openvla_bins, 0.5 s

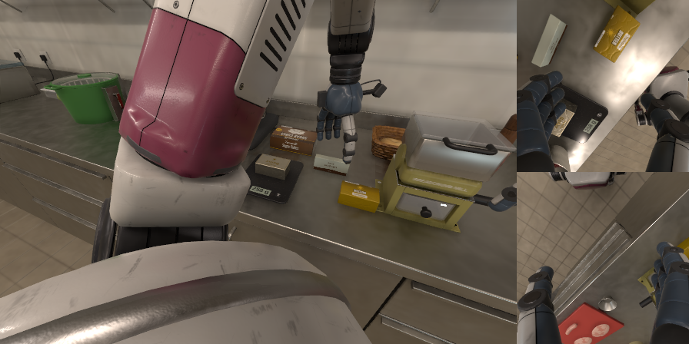R 322 66 192, 0 80 59, -37 -55 75, 126, tips 0 -75 145, 23 74 147, 0 74 147, -23 74 147. L 194 -70 530, 11 81 57, 9 57 -82, 99, tips 0 59 146, 23 -58 147, 0 -58 147, -23 -58 147. Camera 434, 0 -80 -59

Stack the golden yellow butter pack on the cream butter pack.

128 128 128 128 128 128 255 128 128 128 128 128 128 128 128 128 128 128 128 156 167 149 128 197 145 173 128 120 128 128 133 128 128 133 128 128 133 128
